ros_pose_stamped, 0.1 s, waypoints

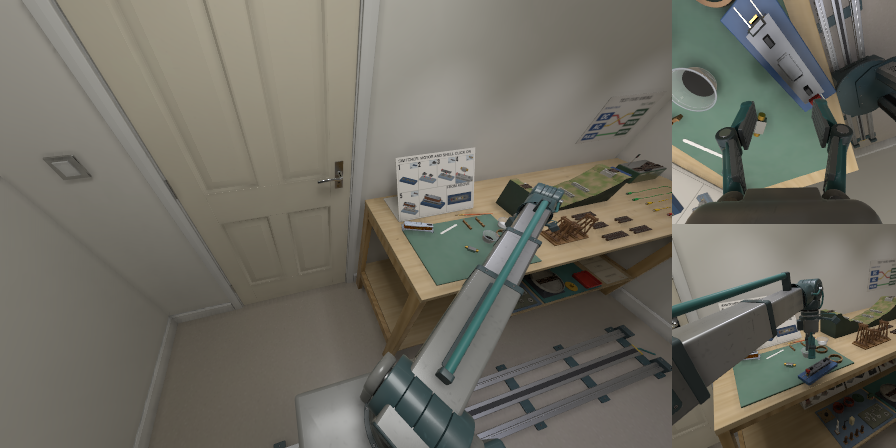R 410 -617 97, -6 6 -100, -91 40 8, 60. Base. Camera 34 150 756, 69 -18 -70, -25 -97 0
pose: {position: {x: 0.4105, y: -0.6172, z: 0.0970}, orientation: {x: 0.545, y: -0.837, z: -0.041, w: 0.009}}
gripper: {position: 0.0599}
base: {forward: 0.0000, left: 0.0000, turn_left: 0.000}

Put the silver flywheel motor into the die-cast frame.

pose: {position: {x: 0.4297, y: -0.6024, z: 0.0969}, orientation: {x: 0.320, y: -0.944, z: -0.071, w: 0.034}}
base: {forward: 0.0000, left: -0.0003, turn_left: 0.000}
